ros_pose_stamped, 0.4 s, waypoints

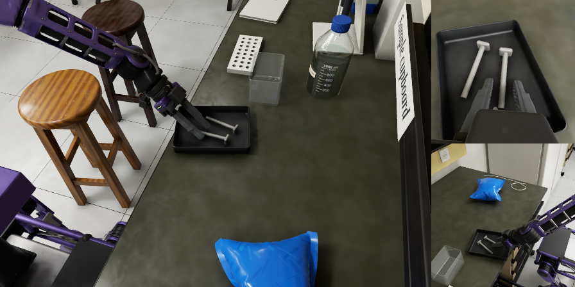R 462 430 25, 70 -6 -71, -9 -100 0, 30. Camera 696 -83 666, -23 58 -78, 95 31 -5
pose: {position: {x: 0.4623, y: 0.4297, z: 0.0247}, orientation: {x: 0.923, y: -0.041, z: 0.382, w: 0.018}}
gripper: {position: 0.0304}

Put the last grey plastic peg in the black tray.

pose: {position: {x: 0.4602, y: 0.4275, z: 0.0480}, orientation: {x: 0.923, y: -0.041, z: 0.382, w: 0.018}}
